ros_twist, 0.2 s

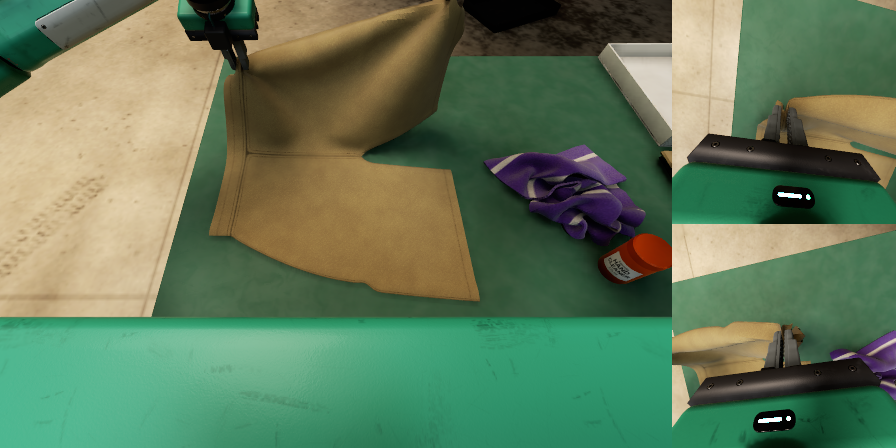R 678 -183 1063, 42 0 -91, -1 -100 -1, 4. L 677 182 945, 29 -1 -96, 1 -100 1, 10. Base. Head 0 60. Camera 122 0 1304, 49 0 -87, 0 -100 0

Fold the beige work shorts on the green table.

right_twist: {linear: {x: 0.000, y: 0.000, z: 0.000}, angular: {x: 0.00, y: 0.00, z: 0.00}}
right_gripper: {position: 0.000}
left_twist: {linear: {x: 0.000, y: 0.000, z: 0.000}, angular: {x: 0.00, y: 0.00, z: 0.00}}
left_gripper: {position: 0.005}
cmd_vel: {linear: {x: 0.000, y: 0.000}, angular: {z: 0.00}}
head: {pan: 0.00, tilt: 0.00}
